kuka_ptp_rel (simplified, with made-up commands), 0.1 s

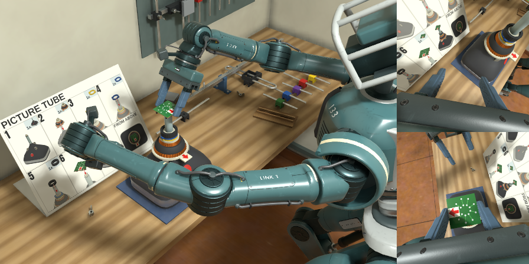R joints 92 -9 -55 55 -101 86 -14, 535 165 1042, 15 54 -83, 97 -26 1, 57. L joints 99 44 -87 41 -56 92 -75, 607 345 974, 15 -59 -79, -97 -24 -1, 70. Torso joints 274. Base. Camera -1 1006 1759, 36 -69 -63, -89 -46 -1

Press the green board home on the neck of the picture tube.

R: PTP_REL {A1 -0.52, A2 0.01, A3 -0.29, A4 0.01, A5 -0.18, A6 -0.44, A7 -0.19}
R: GRIP(46.6)
L: PTP_REL {A1 -0.02, A2 -0.15, A3 -0.01, A4 -0.30, A5 0.01, A6 0.09, A7 -0.12}
